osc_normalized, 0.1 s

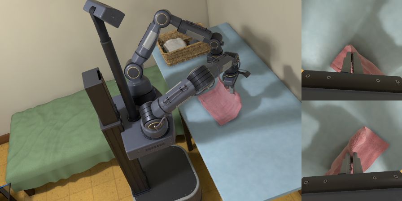R 528 -107 936, 0 0 -100, -67 -74 0, 5. L 529 79 936, 0 0 -100, 66 -75 0, 3. Base. Camera 13 -1311 2201, 4 73 -68, 94 -26 -22

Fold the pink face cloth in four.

[0.049, -0.001, -0.050, 0.000, 0.000, 0.000, 0.92, 0.050, -0.001, -0.055, 0.000, 0.000, 0.000, 0.93, 0.000, 0.000, 0.000]
